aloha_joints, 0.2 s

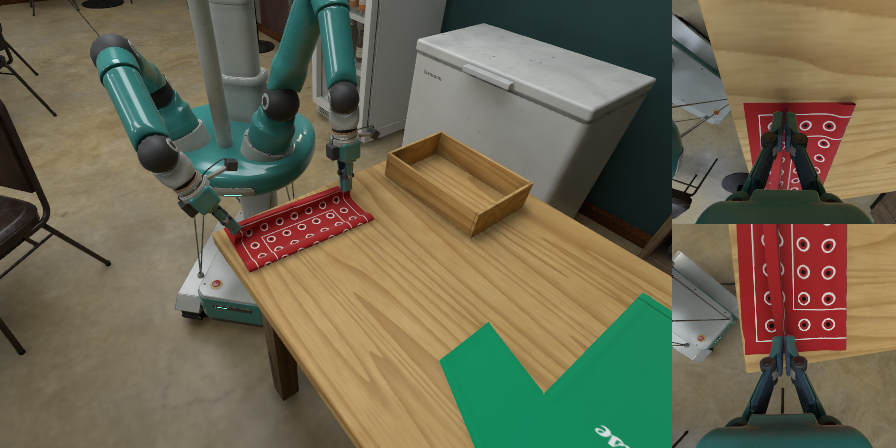R joints -33 58 71 13 55 -108, 485 187 843, -15 45 -88, 73 65 21, 2. L joints 38 -5 134 -28 35 -67, 277 424 843, 9 8 -99, 74 66 12, 2. Torso joints 432. Camera 1106 508 1470, -73 -9 -68, -15 99 3
[0.665, -0.095, 2.336, -0.490, 0.614, -1.162, 0.02, -0.571, 1.012, 1.239, 0.227, 0.965, -1.885, 0.02, 0.432]

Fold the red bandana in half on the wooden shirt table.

[0.664, -0.104, 2.327, -0.486, 0.612, -1.168, 0.00, -0.571, 0.997, 1.255, 0.242, 0.934, -1.908, 0.05, 0.432]
